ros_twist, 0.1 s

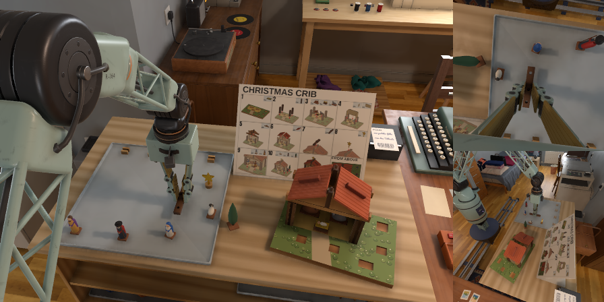R 881 -16 60, 1 0 -100, 0 100 0, 19. Base. Camera 185 -286 888, 73 13 -67, 16 -99 -2

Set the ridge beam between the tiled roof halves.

twist: {linear: {x: 0.000, y: 0.000, z: 0.000}, angular: {x: 0.00, y: 0.00, z: 0.00}}
gripper: {position: 0.000}
cmd_vel: {linear: {x: 0.000, y: 0.000}, angular: {z: 0.00}}
